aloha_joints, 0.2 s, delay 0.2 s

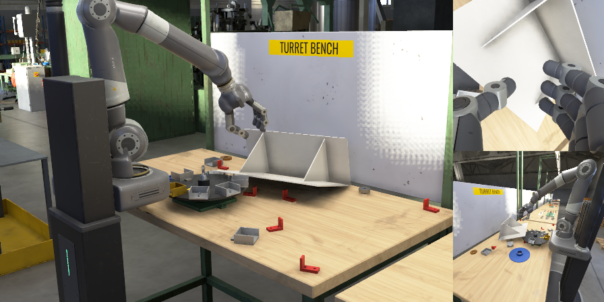R joints 26 -14 9 135 13 33 -18, 503 -83 1096, 55 -2 -84, 78 -37 51, 35, tips 0 -30 176, 30 28 178, 0 28 178, -30 28 178. Torso joints 726. Base. Camera -743 -1428 1450, 63 74 -23, 76 -65 -3
[0.446, -0.250, 0.165, 2.359, 0.222, 0.568, -0.317, 0.23, 0.000, -0.030, 0.176, 0.030, 0.028, 0.178, 0.000, 0.028, 0.178, -0.030, 0.028, 0.178, 0.726, 0.000, 0.000, 0.000]

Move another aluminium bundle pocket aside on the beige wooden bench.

[0.273, -0.229, -0.212, 2.417, 0.632, 0.522, -1.086, 0.22, 0.000, -0.030, 0.176, 0.030, 0.028, 0.178, 0.000, 0.028, 0.178, -0.030, 0.028, 0.178, 0.726, 0.000, 0.000, 0.000]
